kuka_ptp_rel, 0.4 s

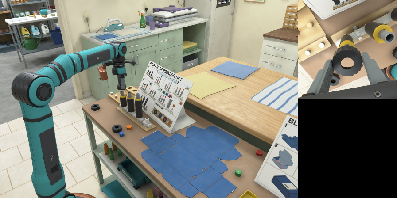R joints -2 2 93 0 85 -141, 678 17 180, -1 0 -100, -61 -79 0, 53. Base. Camera -327 -784 793, 74 45 -49, 50 -87 -4

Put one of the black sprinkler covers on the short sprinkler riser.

PTP_REL {A1 -0.03, A2 0.09, A3 0.36, A4 -0.05, A5 -0.42, A6 -0.61}
GRIP(41.0)
